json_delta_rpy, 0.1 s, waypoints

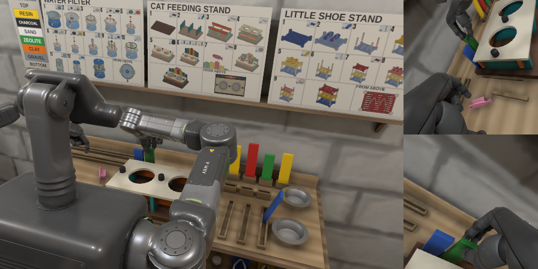R 587 85 932, 12 5 -99, 99 -9 12, 5, tips 14 36 125, 24 55 126, 6 57 125, -10 42 56, -22 42 51. L 459 314 949, 0 -1 -100, -70 72 -1, 41, tips 15 -8 124, 14 -85 125, 6 -43 74, -10 -40 66, -21 -39 60. Base. Camera -284 -342 1510, 86 22 -47, 26 -96 3

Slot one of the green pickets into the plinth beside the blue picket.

{"right": {"position": {"x": 0.9, "y": 0.0, "z": 2.6}, "rotation": {"roll": 0.0, "pitch": 0.2, "yaw": 0.0}, "grip": 0.09, "thumb": {"thumb_x": 0.0, "thumb_y": -2.4, "thumb_z": 0.0}, "index": {"index_x": 0.2, "index_y": 2.0, "index_z": -0.1}, "middle": {"middle_x": 0.1, "middle_y": 1.8, "middle_z": -0.1}, "ring": {"ring_x": 0.7, "ring_y": -0.8, "ring_z": 1.1}, "little": {"little_x": 0.7, "little_y": -0.8, "little_z": 0.3}}, "left": {"position": {"x": 0.1, "y": 0.5, "z": -0.2}, "rotation": {"roll": 0.2, "pitch": 0.1, "yaw": 0.3}, "thumb": {"thumb_x": -0.5, "thumb_y": 0.4, "thumb_z": 0.0}, "index": {"index_x": 0.0, "index_y": -0.2, "index_z": 0.0}, "middle": {"middle_x": 0.0, "middle_y": -0.3, "middle_z": -0.3}, "ring": {"ring_x": -0.1, "ring_y": -0.2, "ring_z": -0.5}, "little": {"little_x": 0.3, "little_y": 0.1, "little_z": 0.0}}, "base": {"forward": 0.4, "left": 0.8, "turn_left": 0.0}}
